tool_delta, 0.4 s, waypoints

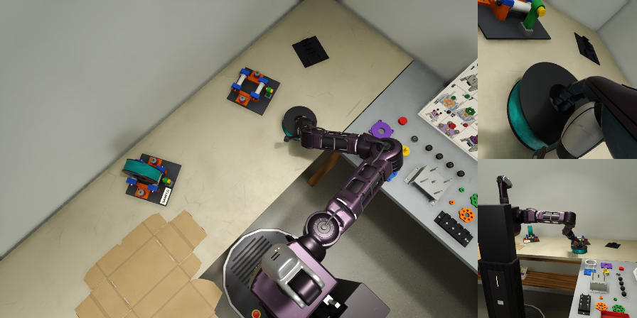R 240 1257 504, 1 100 -1, 11 1 99, 62, tips 12 2 104, 20 76 106, 5 76 105, -8 34 56, -18 33 51. Base. Camera 1305, -1 96 29, 100 1 0

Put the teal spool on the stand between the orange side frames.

R500500515499501501499t500500500i500500500m500500500r500500500l500500500 B500500500
